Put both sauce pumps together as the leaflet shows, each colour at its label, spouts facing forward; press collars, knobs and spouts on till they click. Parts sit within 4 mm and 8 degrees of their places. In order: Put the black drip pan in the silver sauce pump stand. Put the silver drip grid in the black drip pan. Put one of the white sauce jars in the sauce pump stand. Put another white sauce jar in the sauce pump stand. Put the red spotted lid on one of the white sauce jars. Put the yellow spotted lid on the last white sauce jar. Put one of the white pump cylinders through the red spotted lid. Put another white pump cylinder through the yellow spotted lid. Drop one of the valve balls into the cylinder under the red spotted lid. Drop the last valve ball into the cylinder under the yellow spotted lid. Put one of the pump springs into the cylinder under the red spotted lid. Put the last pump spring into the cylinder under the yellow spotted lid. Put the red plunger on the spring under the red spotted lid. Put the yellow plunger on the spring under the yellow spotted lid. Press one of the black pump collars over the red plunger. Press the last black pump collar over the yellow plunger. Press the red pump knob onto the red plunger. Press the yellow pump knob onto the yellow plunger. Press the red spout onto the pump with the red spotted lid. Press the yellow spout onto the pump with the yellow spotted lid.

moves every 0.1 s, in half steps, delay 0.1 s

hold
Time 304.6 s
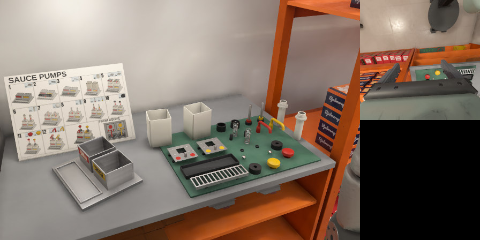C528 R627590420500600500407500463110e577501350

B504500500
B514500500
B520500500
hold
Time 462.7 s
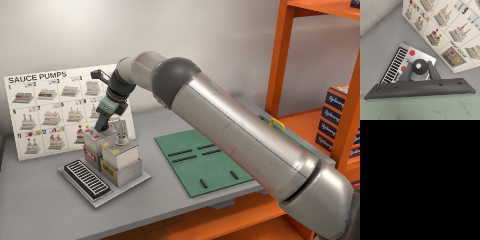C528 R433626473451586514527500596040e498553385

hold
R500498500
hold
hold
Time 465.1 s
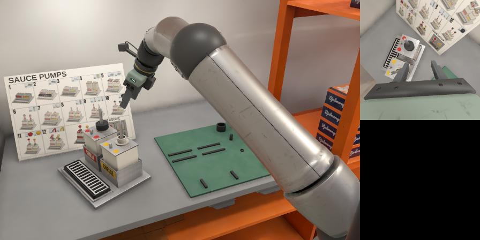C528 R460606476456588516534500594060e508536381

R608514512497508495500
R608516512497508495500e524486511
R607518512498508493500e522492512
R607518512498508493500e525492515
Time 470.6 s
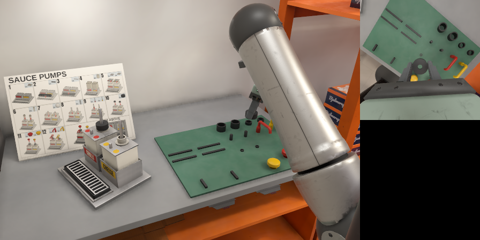C528 R555620482476597511542500591040e534531398

R398472471500478500500
R398474471500478500500
R400478471500480500500
R398480473500480500500e469494467
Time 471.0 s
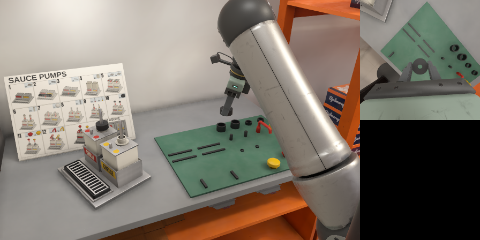C528 R533614475475597507526500596040e527526388

R398482473499478502500e469500469
R398484471499478502500
R398484471500480500500
R396486470500480500500
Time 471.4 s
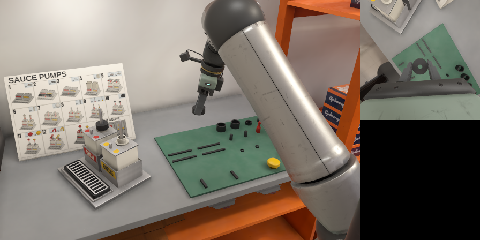C528 R510610468474597503510500599040e521525381

R396488470500480500500
R398490473500480500500
R396490472499480502500e466516487
R396492470499480502500
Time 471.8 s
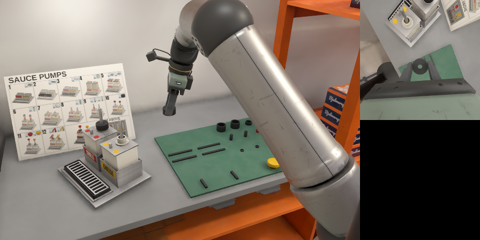C528 R487607462475597499494500600040e515526376

R398494471500482500500
R402494472500484500500
R407494475500486500500
R432498482499492502500
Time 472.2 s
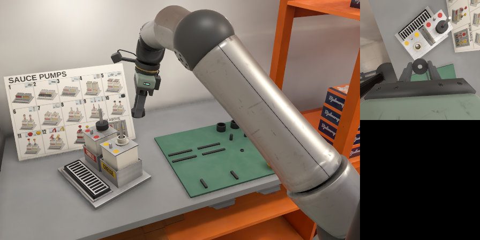C528 R464605455475597495480500598040e508531374

R459500489499496502500
R481498493
hold
R500500500
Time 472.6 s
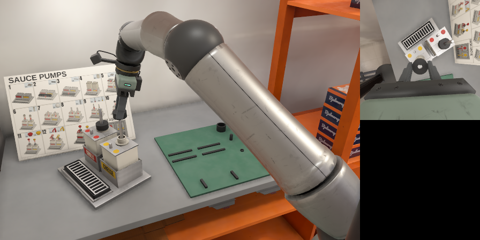C528 R453605452475597493476500597040e505534375

hold
R500502500
R499508502
R499516502
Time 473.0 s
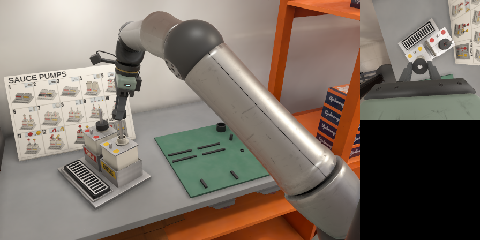C528 R453605452475596493476500597040e505534375

R499520502
R500520500
R500520500
R500518500
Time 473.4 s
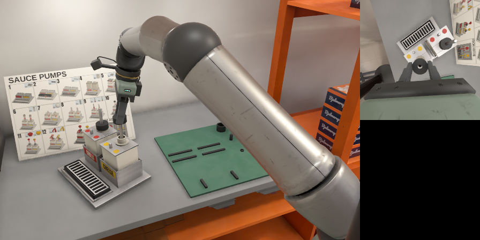C528 R453609452475596493476500597040e504535375

R500518500
R500516500
hold
R500502500
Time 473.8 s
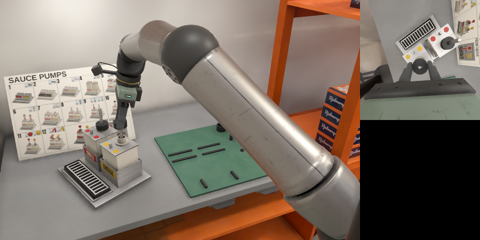C528 R453613452475597493476500597040e503536375

hold
hold
R500514500e491510495
R500530500e488514497
R498538499
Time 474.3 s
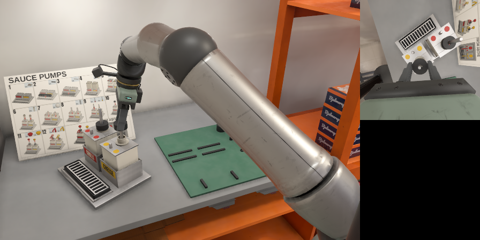C528 R453615452475596493476500597040e503537375

R500538500
R500532500
R500522500
R502520501
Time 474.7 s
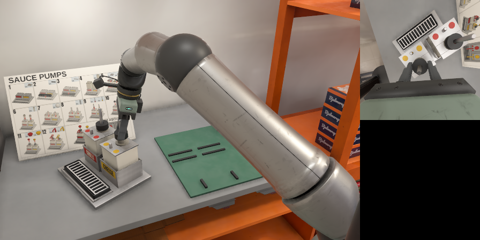C528 R453622452474596493476500597040e501540376

R500528500
R500536500501500498500
R502542499
R502542499
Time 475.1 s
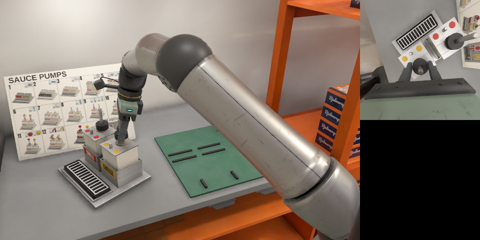C528 R453625452474596493476500597041e501541377

R500520500
R500516500
R498514499
R498508499
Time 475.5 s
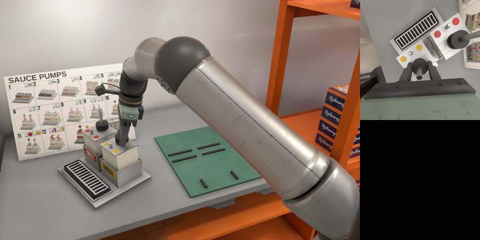C528 R453628452474596494476499597039e500541377

R500498500
R500492500
R500488500
R500490500
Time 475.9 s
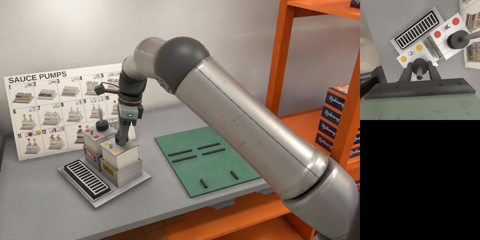C528 R453627452475597494476500597039e500541377

hold
hold
R500498500500500500511
hold
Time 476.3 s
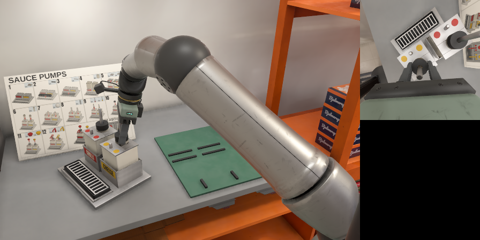C528 R453626452475597494476500597040e500541376

hold
hold
R500498500
R500486500
R500468500
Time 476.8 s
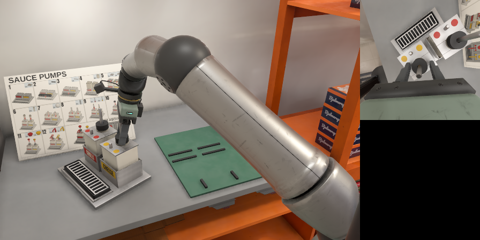C528 R453626452475597494476500597050e500541376

R500442500
R498422499
R502426501
R508446502500502500500
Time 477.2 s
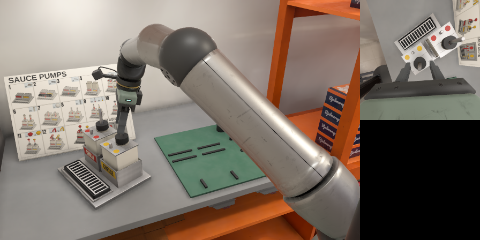C528 R453614452475597494476500597050e503537375

R533468507499508502500e515478490
R560482510499512504512e522470487
R583492514498516506500e532464490
R597500518498520506500
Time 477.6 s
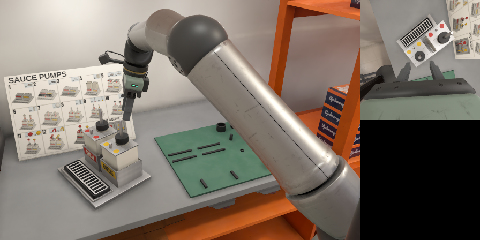C528 R460605453473596495481500598052e507531373

R603504517498522506500
R603506517501522504500
R604510520501520504500
R603512519498520506500
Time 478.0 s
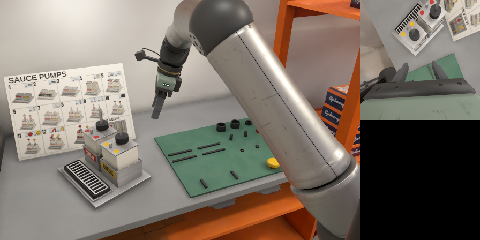C528 R482606457468595500498500600062e516523372

R603512519498520506500e532486511
R601514517501520504500e528488510
R601516517501520504500e531490515
R603518519501520504500e532494521
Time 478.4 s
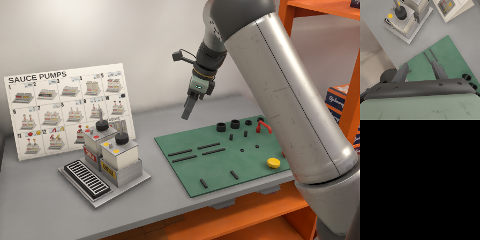C528 R505608461464593505513500599062e524520375

R603520519500520506500e531498525
R601522519502520507500
R601524519503520505500
R601526519501520504500
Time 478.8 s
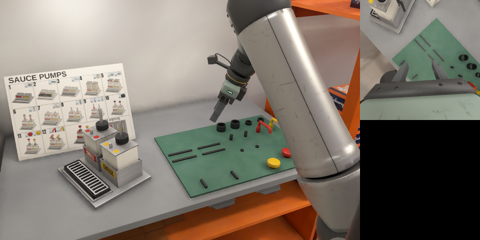C528 R528613466461591512529500596062e531519380

R599528518501518504500
R599530518503518505500
R599534518503518503500e529522545
R597538518503518503500e529528547
